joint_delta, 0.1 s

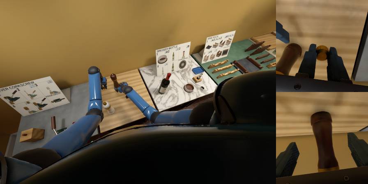R joints -26 11 76 -1 -36 1, 612 38 103, 69 32 -65, -42 91 0, 94. L joints -5 27 76 0 -103 0, 594 174 163, 0 0 -100, 8 100 0, 24. Torso joints 830. Base. Camera 93 -16 897, 45 -12 -88, -26 -97 0

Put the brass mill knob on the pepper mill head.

R500500500500498500500 L484541510500449544476 B500500500
